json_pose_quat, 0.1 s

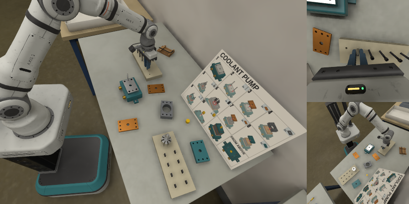R 580 318 56, 1 0 -100, -50 87 0, 10. Base. Camera 526 -362 693, 9 56 -83, 100 -8 5
{"arm": {"position": [0.580, 0.318, 0.056], "rotation": [0.004, -0.259, 0.966, 0.002], "gripper": 0.010}, "base": [0.000, 0.000, 0.000]}

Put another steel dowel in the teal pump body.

{"arm": {"rotation": [0.003, -0.259, 0.966, 0.002], "gripper": 0.000}}
